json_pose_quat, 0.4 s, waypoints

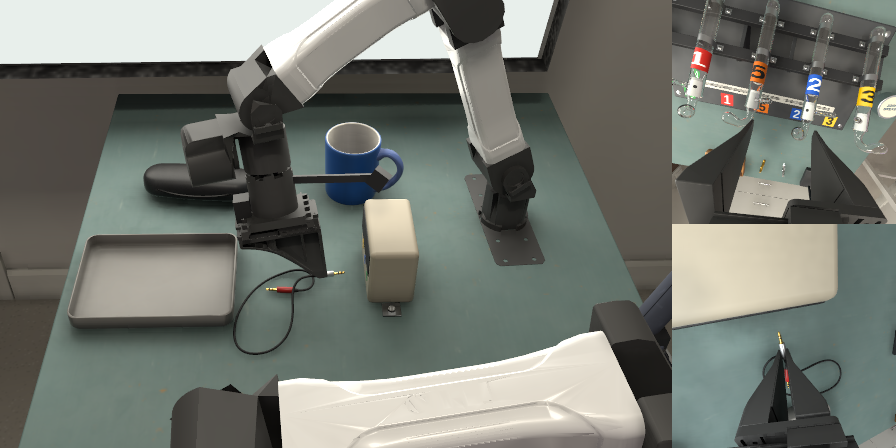R 335 -182 795, -13 32 -94, 1 95 32, 6. L 400 296 887, 2 -5 -100, 6 100 -4, 75. Camera 415 541 1516, -10 -74 -66, -99 11 3
{"right": {"position": [0.335, -0.182, 0.795], "rotation": [0.062, 0.007, -0.985, -0.160], "gripper": 0.006}, "left": {"position": [0.400, 0.296, 0.887], "rotation": [0.010, 0.029, 0.999, -0.023], "gripper": 0.075}}

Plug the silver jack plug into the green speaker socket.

{"right": {"position": [0.337, -0.180, 0.796], "rotation": [0.059, -0.018, -0.985, -0.164], "gripper": 0.000}}
